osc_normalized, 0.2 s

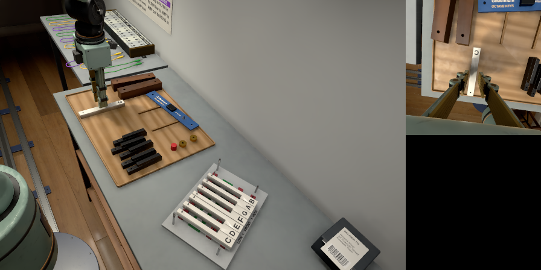R 482 235 67, 0 0 -100, -10 -99 0, 32. Base. Camera 142 -604 732, 55 48 -69, 74 -66 13

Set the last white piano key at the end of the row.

[-0.003, 0.001, -0.049, 0.000, 0.000, 0.000, 0.64, 0.000, 0.000, 0.000]
